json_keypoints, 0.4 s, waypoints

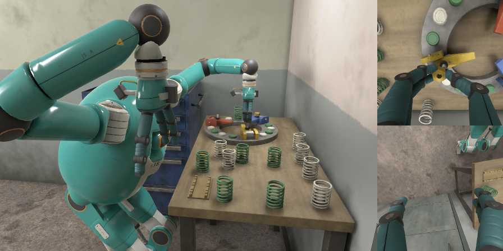R 327 -418 1069, 0 0 -100, 0 100 0, 126, tips 0 -75 146, 12 74 147, -12 74 147. L 431 367 917, 1 -2 -100, -3 100 -2, 16, tips 0 17 144, 12 -13 145, -12 -19 147. Base. Camera 544 -878 1287, -29 90 -31, 95 30 -2
{"right": {"points": [327.5, -418.8, 1189.4, 327.5, -491.2, 1069.1, 327.3, -345.1, 1069.8], "thumb": [0.0, -74.9, 145.6], "index": [11.5, 73.6, 146.7], "middle": [-11.5, 73.6, 146.7]}, "left": {"points": [429.4, 370.4, 1037.0, 430.1, 385.5, 916.6, 431.2, 349.3, 917.5], "thumb": [0.0, 17.3, 144.4], "index": [11.5, -13.5, 145.1], "middle": [-11.5, -18.5, 146.7]}, "base": [0.0, 0.0, 0.000]}

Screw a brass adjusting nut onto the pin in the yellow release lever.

{"right": {"points": [327.9, -418.9, 1189.2, 327.8, -491.4, 1069.0, 327.6, -345.3, 1069.5]}, "left": {"points": [428.6, 379.9, 1032.6, 428.6, 388.3, 912.4, 429.8, 367.3, 912.8], "thumb": [0.0, 2.1, 138.2], "index": [11.5, -6.4, 142.3], "middle": [-11.5, -1.6, 139.7]}, "base": [-0.2, 0.0, 0.000]}
